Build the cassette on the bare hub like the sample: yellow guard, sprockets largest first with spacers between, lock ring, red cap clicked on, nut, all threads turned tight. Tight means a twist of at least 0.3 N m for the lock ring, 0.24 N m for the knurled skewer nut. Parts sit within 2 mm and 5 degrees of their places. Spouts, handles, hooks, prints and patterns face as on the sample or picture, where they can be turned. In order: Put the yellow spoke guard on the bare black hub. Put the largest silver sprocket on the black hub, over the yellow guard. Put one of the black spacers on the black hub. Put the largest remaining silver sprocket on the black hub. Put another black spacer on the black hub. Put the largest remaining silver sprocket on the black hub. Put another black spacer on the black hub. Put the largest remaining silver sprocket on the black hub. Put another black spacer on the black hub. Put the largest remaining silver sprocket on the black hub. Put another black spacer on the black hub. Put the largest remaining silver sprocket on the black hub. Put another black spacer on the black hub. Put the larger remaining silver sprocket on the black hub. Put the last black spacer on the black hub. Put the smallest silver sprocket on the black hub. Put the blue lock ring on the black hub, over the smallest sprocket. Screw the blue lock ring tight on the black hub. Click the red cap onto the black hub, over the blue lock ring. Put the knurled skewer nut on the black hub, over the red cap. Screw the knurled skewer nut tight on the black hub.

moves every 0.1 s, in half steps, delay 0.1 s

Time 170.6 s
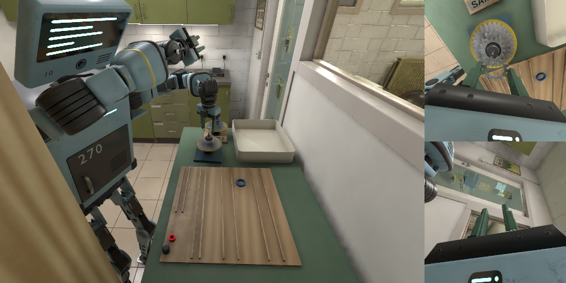C533 R488528465544498590451416522030e427544350 L496627473500600500585500448054e456583537

L503536524500466500500
L501546514
L500546504
L500536500
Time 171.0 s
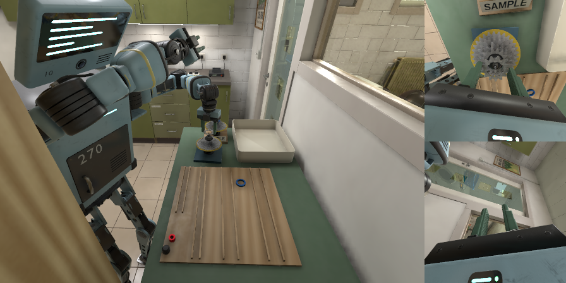C533 R488528465544498590451416522030e427543350 L497637477500600500594500467054e452584540

L500520500
hold
hold
L500500500
hold
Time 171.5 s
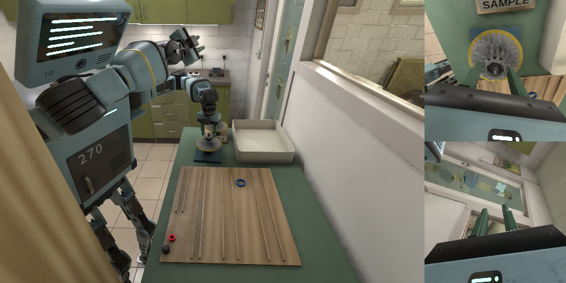C533 R488528465544498590451416522030e427543350 L497639477500600500594500466054e452585540

L500502498
L500504498
L500508498
L500512500
L500512500
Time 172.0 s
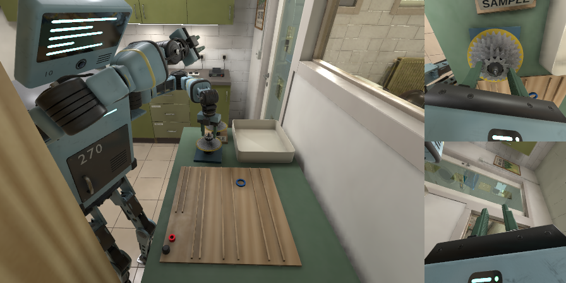C533 R488528465544498590451416522030e427543350 L497640477500600500594500466054e452585540

L500510500
L498510500
L498512500500500500511
hold
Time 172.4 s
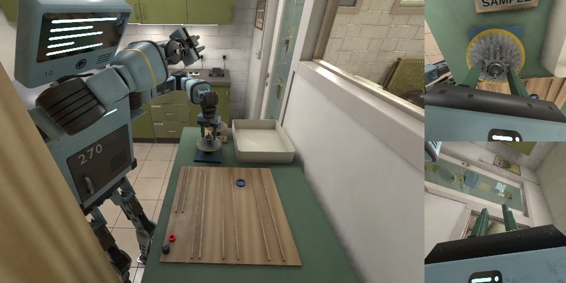C533 R488528465544498590451416522030e427543350 L496643477500600500594500466060e452585540

hold
hold
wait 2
L502472500
L504442498500500500497
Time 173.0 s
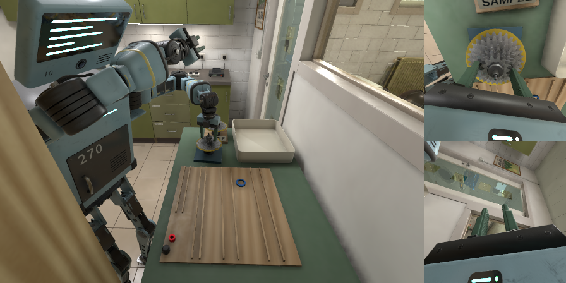C533 R489528465544498590451416522030e427544350 L497641477500600500594500466065e452585540

L509424485500506500500
L522424467500516500494e539484472
L546450431500534500500
L567480402500550500500
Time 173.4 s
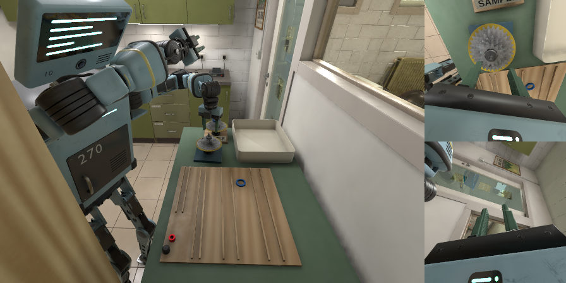C533 R488528465544498590451416522030e427543350 L502627470500600500589500454056e461582534

L574498386500558500500
L578500384500560500500
L578502384500560500500
L576506386500560498500
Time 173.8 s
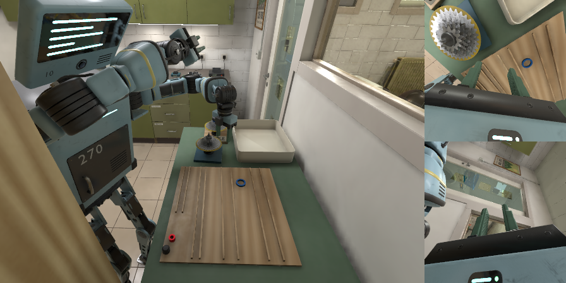C533 R489528465544498590451416522030e427543350 L516626448499600500566501424056e475582517

L572524390500564498500e550500381
L567550400500566498500
L554584423498564498500
L537610446498560500500
